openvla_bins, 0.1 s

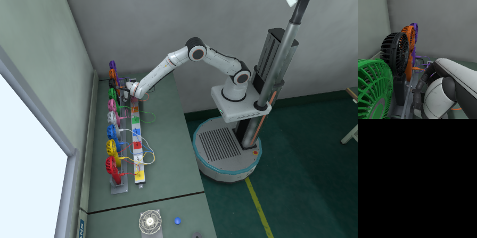R -393 -152 1531, -51 52 69, -1 -80 59, 0, tips 24 53 154, 26 80 156, 9 64 89, -14 61 80, -31 59 73. Base. Camera 1137, -1 -64 -77

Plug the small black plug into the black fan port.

126 128 128 128 128 128 1 128 128 128 128 128 128 128 128 128 128 128 128 128 128 128 128 128 128
